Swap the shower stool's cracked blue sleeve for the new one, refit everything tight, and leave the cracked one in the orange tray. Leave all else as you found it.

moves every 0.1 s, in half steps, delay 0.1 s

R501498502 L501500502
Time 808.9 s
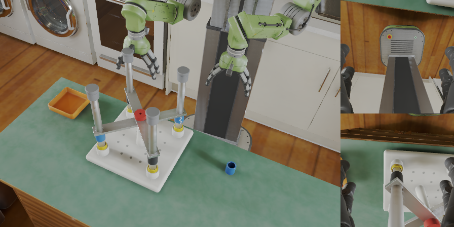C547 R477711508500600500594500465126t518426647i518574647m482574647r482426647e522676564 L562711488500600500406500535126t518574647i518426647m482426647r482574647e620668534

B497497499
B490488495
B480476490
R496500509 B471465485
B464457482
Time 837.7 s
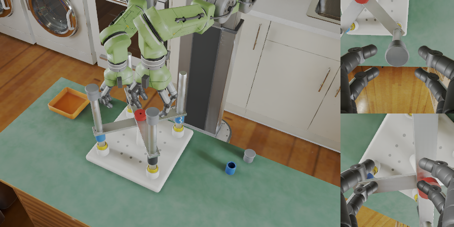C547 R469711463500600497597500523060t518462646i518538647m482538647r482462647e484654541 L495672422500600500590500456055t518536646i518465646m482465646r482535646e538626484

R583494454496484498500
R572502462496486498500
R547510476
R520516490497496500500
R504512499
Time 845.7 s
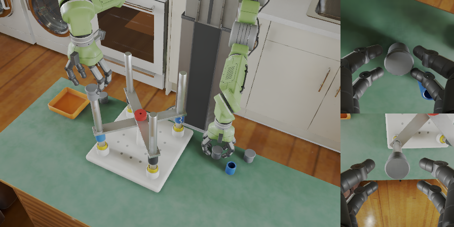C547 R447673445500600500590500456060t519462646i518538646m482538647r482462647e470625517 L554756448500600499598500480048t519533646i518469646m482468646r482533646e575680522

L475408476500524500500t500502500
L456410468500530500500m500499500
L437416465500534500500t500499500r500499500
L424422471498536501500
L414430481498536501500
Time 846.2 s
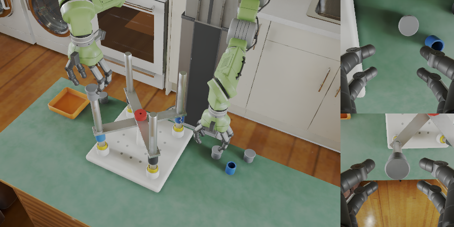C547 R447673445500600500590500456060t519462646i518538646m482538647r482462647e470625517 L543734441499600499590500457060t518538646i518462646m482462647r482539647e571673516

L408436493498536501500
L404442504498534501500
L401448511498534501500
L400452516498534501500
L401456523500534503500
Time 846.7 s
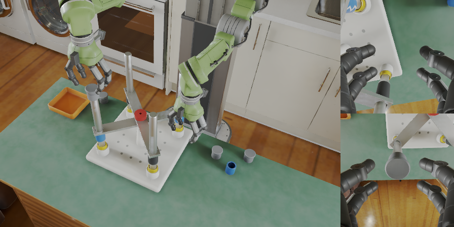C547 R447673445500600500590500456060t519462646i518538646m482538647r482462647e470625518 L519719440499600498573499431060t518538646i518462646m482462646r482538647e561665509

L398462530500534503500
L399466535500534503500
L400472539498534501500e446466495
L403476544500532503500
L407484546500530503500
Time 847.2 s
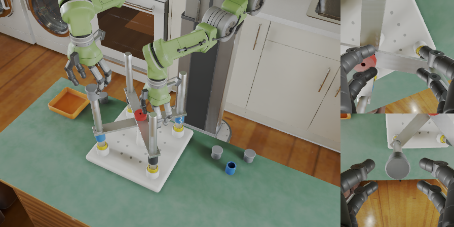C547 R447673445500600500590500456060t519462646i518538646m482538647r482462647e470625518 L493711448497600498548499413060t518538646i518462646m482462646r482538647e548658507

L420494544500528503500
L450508530501520502500
L476516515501510502500
L496514505
L502504503
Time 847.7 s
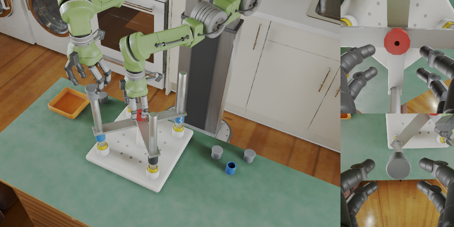C547 R447673445500600500590500456060t519462646i518538646m482538647r482462647e470625518 L478712455496600499532500405060t518538646i518462646m482462646r482538647e539655507

hold
hold
hold
hold
L500498500
L500498497
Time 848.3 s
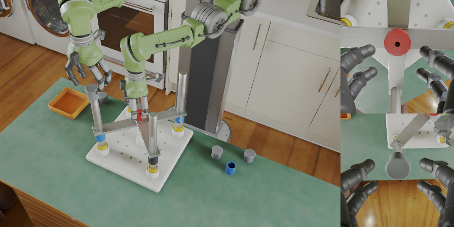C547 R447673445500600500590500456060t519462646i518538646m482538647r482462647e470625518 L478712456496600499533500405060t518538646i518462646m482462646r482538647e539655508

R504498505
hold
L502498503
hold
R502510503t500505500i500494500m500494500r500506500 L502504503
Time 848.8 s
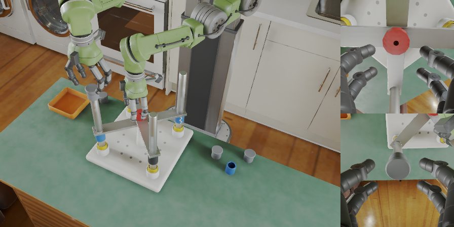C547 R447673445500600500590500456060t519462646i518538646m482538647r482462647e470626518 L478712455496600499533500405060t518538646i518462646m482462646r482538647e539655507

R502532503500502500500t500511500i500489500m500489500r500511500 L502516503498500501500
R504546505t500512500i500488500m500488500r500512500 L502530503498498501500
R505546504500504500500t500512500i500488500m500488500r500512500 L502540503
R504536502t500512500i500488500m500487500r500513500 L502538503
R502522503t500511500i500488500m500488500r500513500 L502530503
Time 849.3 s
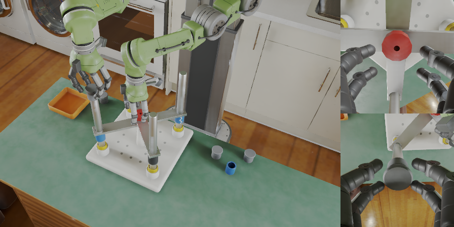C547 R447682445500600500589500454032t519476647i518525647m482525647r482475647e470632518 L478719455495600498533500406060t518538646i518462646m482462646r482538647e539659508

R502510503500498500500t500504499i500493498m500493498r500507498 L501522502
R502504503t500514494i500479491m500478491r500521491 L502518503
R502502503500498500500t500525487i500465481m500465480r500535480 L502518503i500500501
R501500502500498500500t500531483i500459474m500459473r500542473 L504526502
R500496500500498500500m500461474 L504528502t500500501
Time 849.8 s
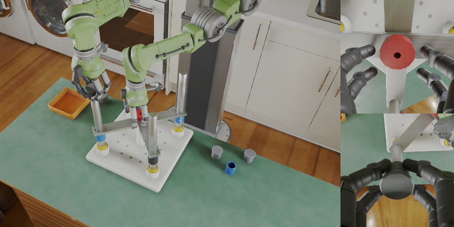C547 R448684446500600500589500455011t520487645i518514645m482513645r482486645e470633518 L478722455495600498533500406060t519538646i518462645m482462646r482538647e539659507

R499490498500498500500t498526484r500540473 L504528502
R499486498t497524486i500462476m500462475r500539474 Li500500503
R499480498t497522487i500463477m500463476r500538476
R499474498i500464478m500464477r500537477
R500478503t498521488i500465479m500465478r500535478
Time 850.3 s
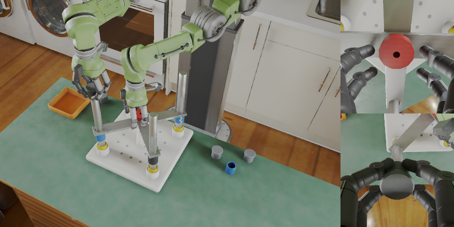C547 R448681445500600500590500456008t520489644i518514645m482513645r482486645e470632518 L478722455496600498533500406060t519538646i518462646m482462646r482538647e538659507

R498488501i500466479m500466479r500535479
Rt497520488 Lt499500501
Rt497520489i501466480 Li500499503
hold
hold
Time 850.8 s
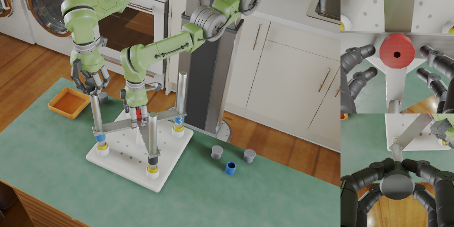C547 R448679446500600500590500456008t521489644i518514645m482513645r482486645e470630518 L478722455495600499534500406059t518538647i518462646m482462646r482538647e538658507

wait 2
R498502497
R498502494
Ri501466480m501466479r501534479 Lt499501500
Ri501466480m501466479r501534479
Ri501466479m501466479r501534479
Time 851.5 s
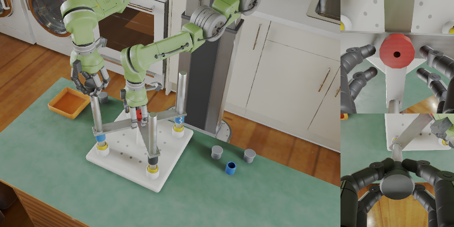C547 R448680445500600500590500456008t521489644i518514645m482513645r482486645e470630517 L478722455495600499534501406060t518538647i518462646m482462646r482538647e538658507

Ri501466479m501466479r501535479
Ri501466479m501466479r501535479 Li500498503
R497492500i502466479m502466479r502535479 L505522504
R497474500i502466479m502466479r502535479 L505506504
R497460500500502500500i502466479m502466479r502535479 L504480502497502500500t501500500
R496454505500504500500i502466479m502466479r502535479 L504448502496506501500i500497501
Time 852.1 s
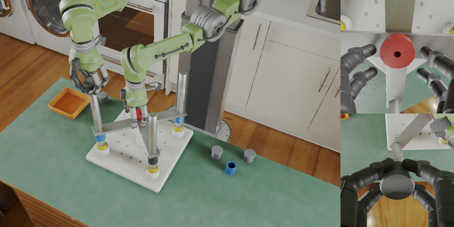C547 R447677445500600500590500456008t521489644i518514645m482513645r482486645e470629517 L478721455496600500533501406060t518539647i518463648m482462646r482538647e538658507

R486470525500514500500i502466479m502466479r502535479 L504428505496524501500i500500499
R471496551500528500500i502466479m502466479r502535479 L503436508498556501500i500501498
R458532571500542500500i502466479m502466479r502535479 L503450510500582500500i500501498
R453558574500548500500i502466479m502466479r502535479 L499454508499594498500
R456576572501550502500t496520489i502466479m502466479r502535479 L498456511499596498500e491452494
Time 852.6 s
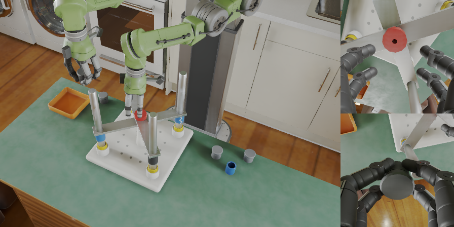C547 R440676454500600500578500437008t521489644i518514645m482513645r482486645e468631523 L478707456495600500491500400060t519538647i518462647m482462646r482538647e539653507

R462586570503552500500i502466479m502466479r502535479 L495460516500598497500
R471588569502552499500i502466479m502466479r502535479 L497468527500600497500
R477590567500550500500i502466479m502466479r502535479 L498474534499598498500
R482592563500550500500i502466479m503466479r503535479e500548527 L500486540497598500500e497494517
R483594562501550502500i503466479m503466479r503535479 L499502543499598498500
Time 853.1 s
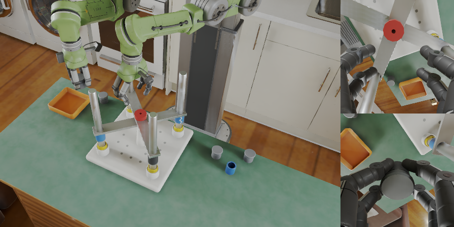C547 R430701473501600500538500407009t520489644i518514645m482513645r482486645e466654540 L477698463498600502413500450060t519538647i518462647m482462646r482538647e538643510

R487594559501550502500i503466479m503466479r503535479e505532526 L503518535500598500500e501512514
R488600558500550500500i503466479m503466479r503535479e502518523 L509530518500598500500e504518509
R489598553498550501500i503466479m503466479r503535479 L513532498498598501500
R492600553497550502500i503466479m503466479r503535479e509528528 L517528480498600501500e504510492
R495600551498550501500i503466479m503466479r503535479e505512521 L520522470498598501500e504506485
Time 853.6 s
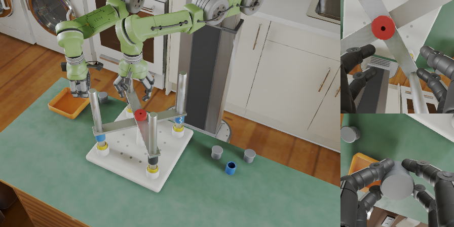C547 R427724486501600500499501400009t520489644i518514645m482513645r482486645e468661549 L478704466500600502403500526060t519538647i518462647m482462646r482538647e539646513

R497600550498550501500i503466479m503466479r503535479e501496514 L521516465498598501500e501508482
R500600544500546503500i503466479m503466479r503535479e503496515 L518516464498596501500e500506480
R500600534500542503500i503466479m503466479r503535479 L516520468498594501500
R501592522498530501500i503465479m503466479r503535479 L513524478498576501500
R501584512i503465479m503466479r503535479 L507522490498550501500
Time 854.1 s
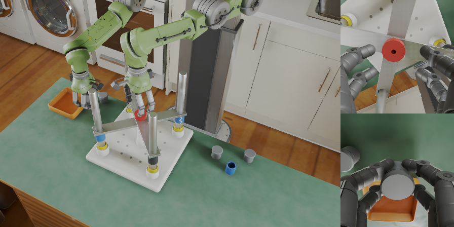C547 R426750496501600501459501409009t520489644i518514645m482513645r482486645e469663555 L482710458501600501456500590060t519538647i518462647m482462646r482538647e540647509

R501564504498504501500i503466479m503466479r503535479 L503516498500526500500
R501544502i503466479m503466479r503535479
R501524502i503466479m503466479r503534479
Ri503466479m503466479r503535479
Ri503465479m503466479r503535479
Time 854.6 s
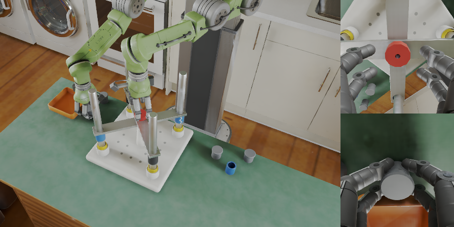C547 R425763497500600500456500410009t520489644i518514645m482513645r482486645e467668554 L482713457501600501471500596060t519538647i518462647m482462646r482538647e540648508

Ri504465478m504465478r504535478
Ri504465478m504465478r504535478
Ri504465478m504465478r504535478
Ri504465478m504465478r504536478
Ri504465478m504465478r504536478
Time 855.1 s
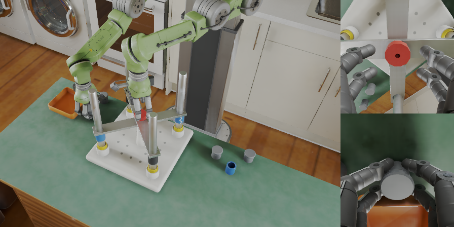C547 R426763497500600500456500410009t520489644i518514645m482513645r482486645e467668554 L482713457501600500471500596060t519538647i518462647m482462646r482538647e540648508

Rt498511495i502480491m502481491r502520491 L501506502t500494500i500506500m500506500r500494500
R504502502t500499500i500499500m500499500r500501500 L501520502500500503500t500489500i500511500m500511500r500489500
R504500502i500501500m500501500r500499500 L501530502500502503500t500488500i500512500m500512500r500488500
Rt500499500i500502500m500502500r500499500 L502530503t500488500i500512500m500512500r500488500
R502498503t499499500i500502500m500502500r500499500 L501522502
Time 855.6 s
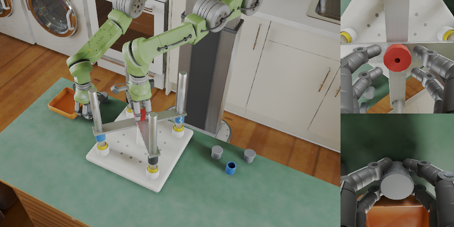C547 R426763497500600500456500410013t521487645i518516645m482515646r482484646e467668554 L482717457500600500472500596039t519527647i518472647m482472647r482528647e540650508

R502496503t499498500i500502500m500502500r500498500 L501514502t500494498i500508498m500508498r500492498
R502486503t499489501i500510501m500510501r500490501 L503506500t500498500i500502500m500502500r500498500
R501470502t498480501i500518501m500519501r500481501 L504502502498498501500t500498499i500503499m500502499r500497499
R503454500500492500500t498474501i500520501m500523501r500476500 Lt500492498i500512497m500512497r500487496
R504442502500478500500t499486501i500513501m500514500r500486500 Lt500485495i500522492m500522492r500477491
